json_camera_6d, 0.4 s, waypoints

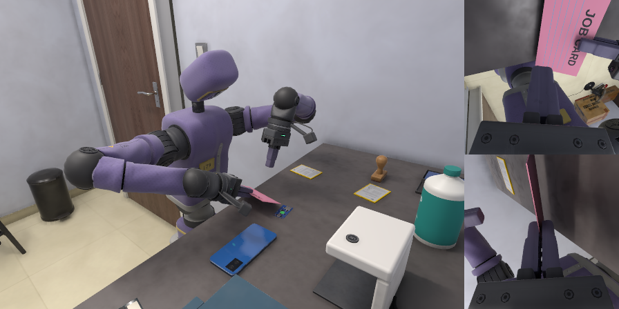R 40 101 766, 71 21 68, -34 94 7, 1. L 106 23 797, -21 96 19, -74 -4 -67, 0. Camera 451, -5 -91 -40
{"right": {"position": [0.040, 0.101, 0.766], "rotation": [0.619, 0.281, -0.733, -0.344, 0.936, 0.068], "gripper": 0.001}, "left": {"position": [0.106, 0.023, 0.797], "rotation": [0.636, 0.281, -0.718, -0.741, -0.036, -0.671], "gripper": 0.000}}

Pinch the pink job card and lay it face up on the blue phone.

{"right": {"position": [0.027, 0.092, 0.708], "rotation": [0.410, 0.344, -0.845, -0.409, 0.897, 0.167], "gripper": 0.000}, "left": {"position": [0.106, 0.023, 0.797], "rotation": [0.636, 0.281, -0.718, -0.741, -0.036, -0.670], "gripper": 0.000}}
